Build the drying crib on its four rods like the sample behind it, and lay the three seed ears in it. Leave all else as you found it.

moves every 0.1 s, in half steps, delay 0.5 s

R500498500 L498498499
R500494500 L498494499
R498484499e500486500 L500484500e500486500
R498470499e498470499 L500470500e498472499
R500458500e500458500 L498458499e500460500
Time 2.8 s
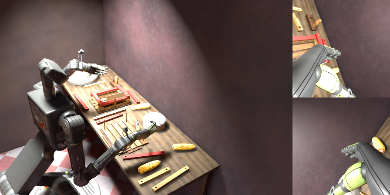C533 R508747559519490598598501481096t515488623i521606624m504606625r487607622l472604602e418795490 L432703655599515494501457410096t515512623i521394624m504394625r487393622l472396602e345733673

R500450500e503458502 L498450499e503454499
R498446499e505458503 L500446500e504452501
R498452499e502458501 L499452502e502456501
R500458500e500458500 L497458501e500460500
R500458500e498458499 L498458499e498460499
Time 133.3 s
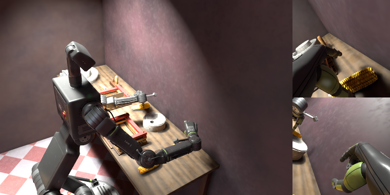C533 R572753554505573568492432573030t515516624i515578626m506543574r490541566l478539560e508734471 L500775668506591541529538412096t515512623i523396625m506393626r490460566l479461559e429746610

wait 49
Lt500486502i500509501m500510500
Lt500483502i500512501m500512500
Lt500485501m500511500
Lt500490500m500511500
Lt500497500i501505499m500510500
Lt500497500i500501500m500505500
Li500502500m500504500
Li500502500
Li500502500
Li500502500
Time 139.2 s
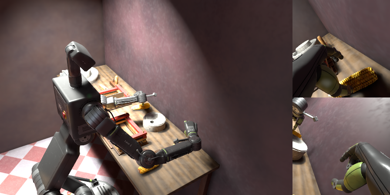C533 R572753554505573568492432573030t515516624i515578626m506543574r490541566l478539560e508734471 L500775668506591541529538412070t515494625i523408626m506409626r490460566l479461559e429746610

Li500502500
hold
Lt500501500i500497500
Lt500496500i500499500m500503500
L499498502500496500500t500500499m501500500
L503500504501490498500t500499500i500499500m500501500
L505508504501488498500t500502500i500503500m500499500
L505524504500492500500t500501500i500503499
L503538504
L499544502
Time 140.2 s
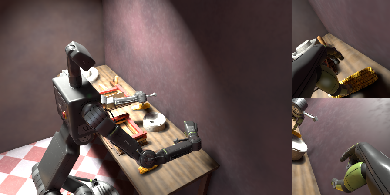C533 R572753554505573568492432573030t515516624i515578626m506543574r490541566l478539560e508734471 L500775668506591541529538412062t515491625i524412626m506416626r490460566l479461559e429746610

L497542501
L498538499
L498528499
L498512499
hold
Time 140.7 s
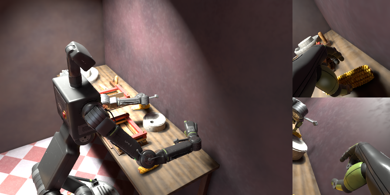C533 R572753554505573568492432573030t515516624i515578626m506543574r490541566l478539560e508734471 L501782669503591542535538414061t515492624i524415625m506415626r490460566l479461559e434743608

L496498500
hold
Lt500495500i500505500m500505500
hold
Lt500495500i500505500m500505499
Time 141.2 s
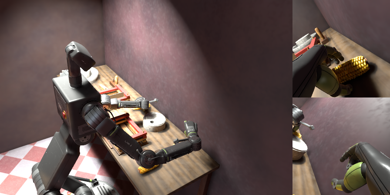C533 R572753554505573568492432573030t515516624i515578626m506543574r490541566l478539560e508734471 L501790669503591542535538414061t515492624i524415625m506415626r490460566l479461559e435742606

Lt500495500i500505500m500505499
Li500505500m500505500
Lt500496500i500505500m500504500
Lt500496500i500504500m500504500
Lt500496500i500504500m500505500
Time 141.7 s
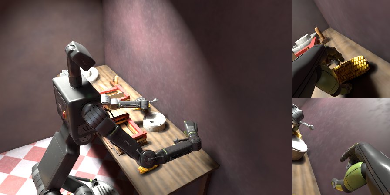C533 R572753554505573568492432573030t515516624i515578626m506543574r490541566l478539560e508734471 L501790669503591542535538414053t515488624i524419625m506419626r490460566l479461559e435743606

Lt500496500i500504500
Lt500499500i500499500m501500500
Lt500494499i500502500m500502499r500500499l500500499
Lt500488498i500504499m500505498r500500497l500500497
L497486501t501485497i499507499m499507498
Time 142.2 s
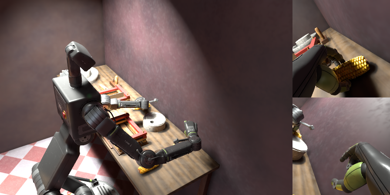C533 R572753554505573568492432573030t515516624i515578626m506543574r490541566l478539560e508734471 L501790669503591542535538414042t515483624i524426625m506425625r490460566l479461559e435743606

L497458501r500500497
L496438498502508501500t501486498i499507499m500508498r500500497l501499498
L493442488504522500500l501499498
L484454473504532500500r500500497l501499498
L479458455504536500500t501485497r500500497l500500498e430538511
L475458435506536501500
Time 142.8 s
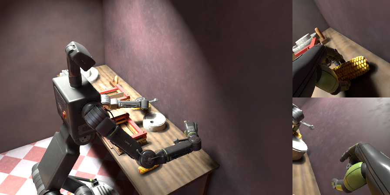C533 R572753554505573568492432573030t515516624i515578626m506543574r490541566l478539560e508734471 L501789669503591542535538414039t515481624i524427625m506426625r490460563l479461557e435743607

L471460417506536501500r500499497l500500498
L468464408504534500500
L468468405504532500500
L468470405505534498500r499499499l500499499e443518495
L468472409505536498500e444512502
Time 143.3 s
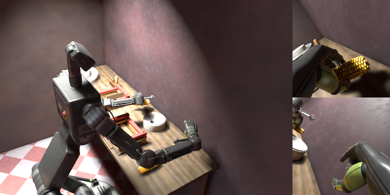C533 R572752554505573568492432573030t515516624i515578626m506543574r490541566l478539560e508734471 L499775663512590543516541410038t515481624i523428625m506427625r491460560l479460554e422750609

L468474414505536498500e448508502
L470476415505536498500e451506501
L470476413504536497500e455504501
L469474410504536497500e460502501
L469474410504534497500e465502499
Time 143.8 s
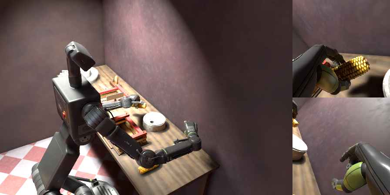C533 R572753553505573568492432573030t515516624i515578626m506543574r490541566l478539560e508734471 L492766638525588541486545412038t515481624i523428625m507427625r490459557l479459552e404758607

L469476406504534497500e470502493
L472480405504534497500e475502492
L477488414504534497500e476500500
L482498432504536495500e471494515
L481510456504534495500e460484534
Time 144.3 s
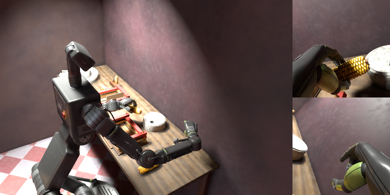C533 R572753554505573568492432573030t515516624i515578626m506543574r490541566l478539560e508734471 L485760614540585534458550424038t515481624i523428625m507427625r490458556l478459552e390760608

L481516475502530496500
L487518490501522498500
L493516497501514498500
hold
hold
